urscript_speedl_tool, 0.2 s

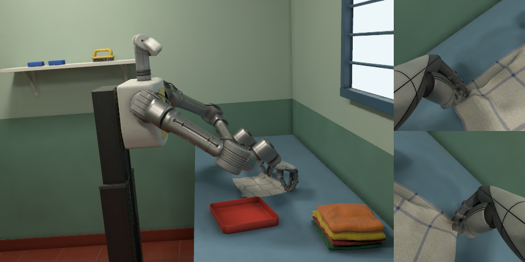R 365 666 1657, 2 100 1, 97 -3 23, 0, tips 18 46 133, 25 59 135, 6 58 135, -11 54 131. L 312 667 1867, 3 100 1, -98 3 -19, 0, tips 18 -48 132, 25 -57 134, 7 -56 134, -11 -55 132. Base. Camera 1482, -2 22 98, 100 7 0

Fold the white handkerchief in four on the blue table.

speedl(in_tool([-0.003, 0.001, -0.009, 0.00, 0.00, 0.00]), a=5) # right
rq_move(255) # right
set_thumb([0.000, 0.000, 0.000]) # right
set_index([0.000, 0.000, 0.000]) # right
set_middle([0.000, 0.000, 0.000]) # right
set_ring([0.000, 0.000, 0.000]) # right
speedl(in_tool([0.002, 0.003, -0.008, 0.00, 0.00, 0.00]), a=5) # left
rq_move(255) # left
set_thumb([0.000, -0.006, -0.003]) # left
set_index([0.000, 0.000, 0.000]) # left
set_middle([-0.005, 0.005, -0.002]) # left
set_ring([0.000, 0.000, 0.000]) # left
set_base([0.000, 0.000, 0.00])
